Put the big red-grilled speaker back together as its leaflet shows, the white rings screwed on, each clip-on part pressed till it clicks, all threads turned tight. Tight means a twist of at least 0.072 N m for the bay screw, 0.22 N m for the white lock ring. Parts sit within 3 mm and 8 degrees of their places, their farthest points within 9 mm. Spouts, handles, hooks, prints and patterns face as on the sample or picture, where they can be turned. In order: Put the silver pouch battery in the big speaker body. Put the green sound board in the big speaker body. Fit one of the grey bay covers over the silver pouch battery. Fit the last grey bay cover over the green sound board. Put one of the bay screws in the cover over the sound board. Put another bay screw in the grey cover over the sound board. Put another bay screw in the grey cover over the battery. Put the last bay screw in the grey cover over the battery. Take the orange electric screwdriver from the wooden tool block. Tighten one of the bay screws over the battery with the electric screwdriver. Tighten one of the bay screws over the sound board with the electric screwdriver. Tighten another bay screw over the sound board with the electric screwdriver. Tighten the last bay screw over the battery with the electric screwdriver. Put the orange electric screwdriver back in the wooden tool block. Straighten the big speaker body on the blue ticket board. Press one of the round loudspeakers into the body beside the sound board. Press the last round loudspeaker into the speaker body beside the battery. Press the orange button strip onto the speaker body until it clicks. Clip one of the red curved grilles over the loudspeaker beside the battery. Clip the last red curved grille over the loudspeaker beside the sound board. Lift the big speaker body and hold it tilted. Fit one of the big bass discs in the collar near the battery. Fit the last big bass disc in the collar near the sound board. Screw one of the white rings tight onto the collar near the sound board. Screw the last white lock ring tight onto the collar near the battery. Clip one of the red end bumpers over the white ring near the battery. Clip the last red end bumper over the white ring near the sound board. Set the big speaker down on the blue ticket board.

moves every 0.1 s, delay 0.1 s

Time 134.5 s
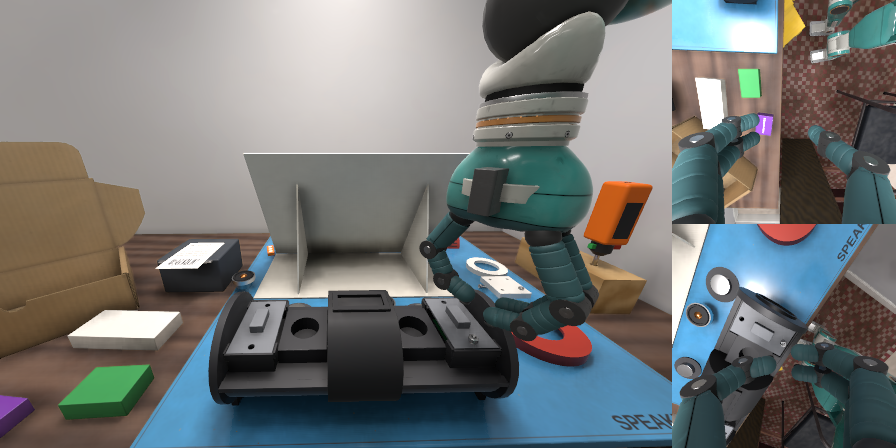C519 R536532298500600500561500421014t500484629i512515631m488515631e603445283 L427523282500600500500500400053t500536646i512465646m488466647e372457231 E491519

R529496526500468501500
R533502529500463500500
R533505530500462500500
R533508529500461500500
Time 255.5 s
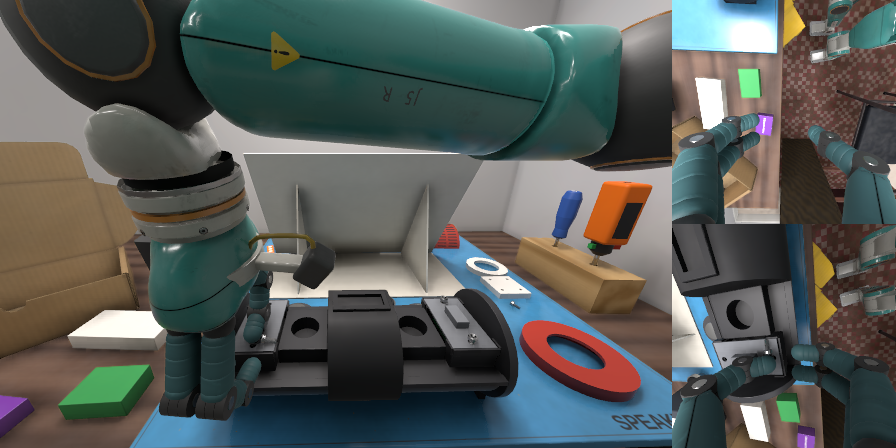C519 R480545294500598520492520402015t500483630i512515630m488515630e554491296 L427523282500600500500500400053t500536646i512465646m488466647e372457231 E491519

hold
hold
hold
hold
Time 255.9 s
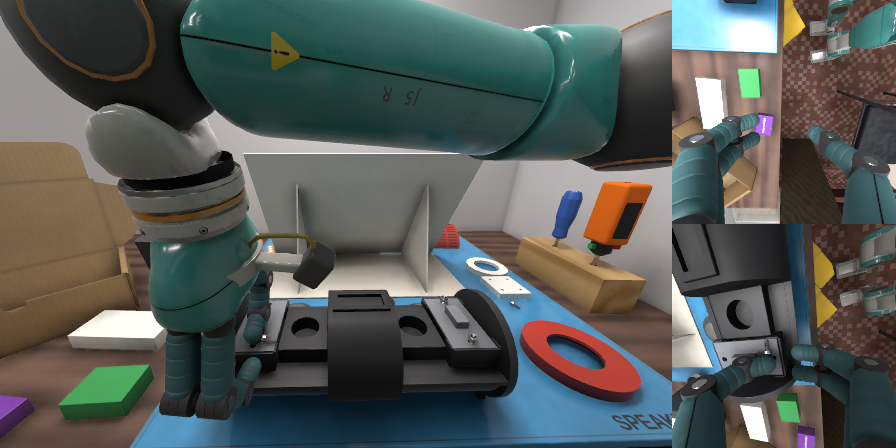C519 R480545294500598520492520402015t500483630i512515630m488515630e554491296 L427523282500600500500500400053t500536646i512465646m488466647e372457231 E491519

hold
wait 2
R501500500
R502500500
R503500500
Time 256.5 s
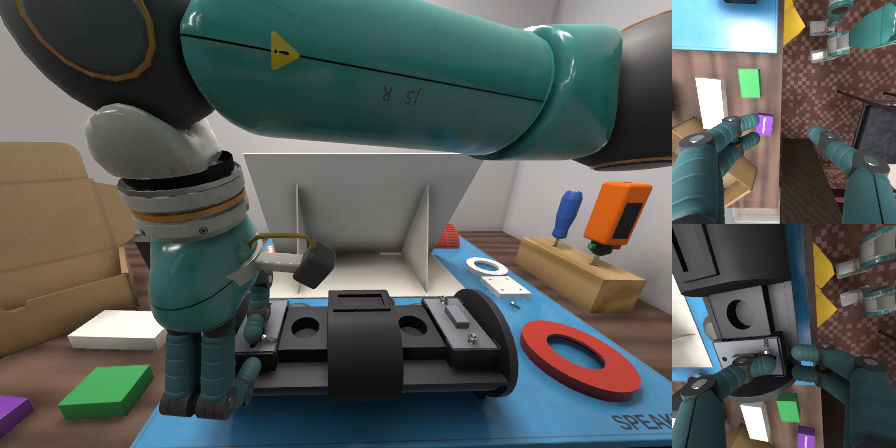C519 R481545294500598520492520402015t500483630i512515630m488515630e554491296 L427523282500600500500500400053t500536646i512465646m488466647e372457231 E491519

hold
R501500500
hold
hold
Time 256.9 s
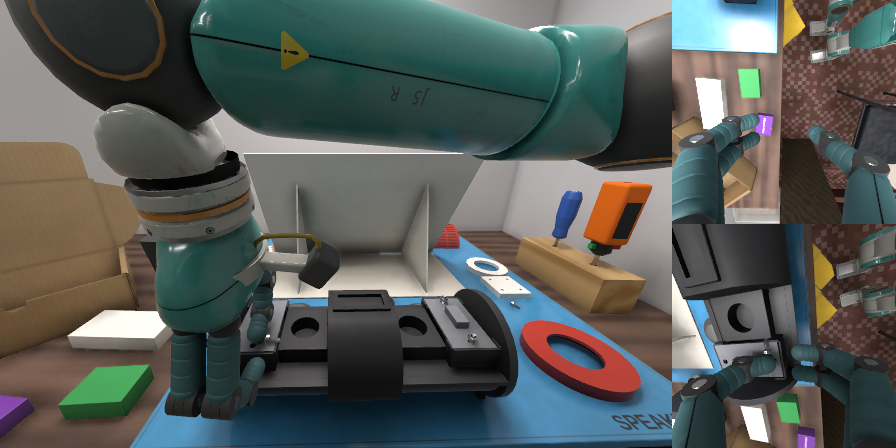C519 R481545294500598520492520402015t500483630i512515630m488515630e555491296 L427523282500600500500500400053t500536646i512465646m488466647e372457231 E491519

R501501500
R502500500
hold
hold
